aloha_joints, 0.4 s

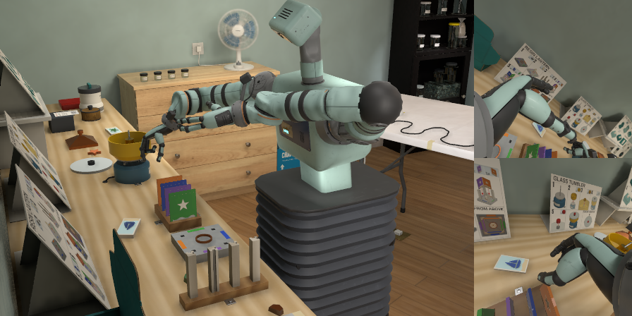R joints 50 66 -36 132 85 -119 160, 473 -229 198, 25 35 -90, 68 -73 -10, 24, tips 13 14 104, 13 65 105, 5 37 63. L joints -63 128 84 137 -163 36 6, 432 83 413, 28 -96 -5, -90 -28 33, 81, tips 13 10 103, 18 -89 104, 3 -89 105. Torso joints 249. Base. Camera 873 1372 783, -37 -86 -34, -92 40 -2
[-1.096, 2.239, 1.460, 2.397, -2.851, 0.636, 0.112, 1.00, 0.013, 0.010, 0.103, 0.018, -0.089, 0.104, 0.003, -0.089, 0.105, 0.875, 1.159, -0.637, 2.304, 1.488, -2.086, 2.797, 0.30, 0.013, 0.014, 0.104, 0.013, 0.065, 0.105, 0.005, 0.037, 0.063, 0.249, 0.000, 0.000, 0.000]

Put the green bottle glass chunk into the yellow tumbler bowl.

[-1.102, 2.240, 1.460, 2.397, -2.861, 0.635, 0.117, 1.00, 0.013, 0.010, 0.103, 0.018, -0.089, 0.104, 0.003, -0.089, 0.105, 0.891, 0.876, -0.792, 2.272, 1.214, -2.073, 2.813, 0.30, 0.013, 0.014, 0.104, 0.013, 0.065, 0.105, 0.005, 0.037, 0.063, 0.250, 0.000, 0.000, 0.000]
